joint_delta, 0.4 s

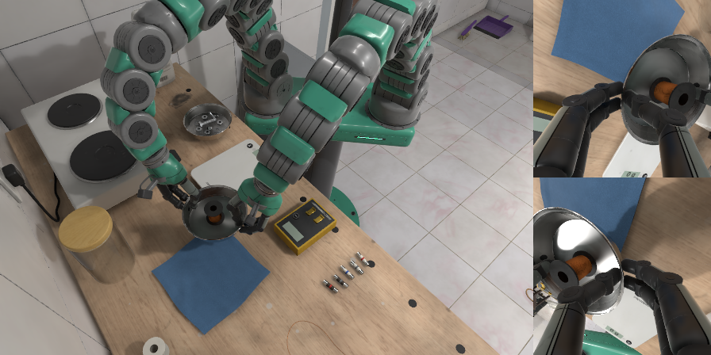R joints 42 8 -16 21 49 27 64, 581 -334 96, 8 33 -94, -25 -91 -33, 0, tips 0 -8 145, 12 6 147, -12 5 146. L joints -32 13 3 17 14 20 98, 618 -201 95, 7 -36 -93, -25 -91 34, 0, tips 0 8 145, 12 -5 146, -12 -6 147. Camera 1032 -94 796, -62 -8 -78, -12 99 0

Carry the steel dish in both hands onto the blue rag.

R520544493442477510621500t500525484i500477487m500479488 L519545509437499539489501t500474484i500521489m500524487
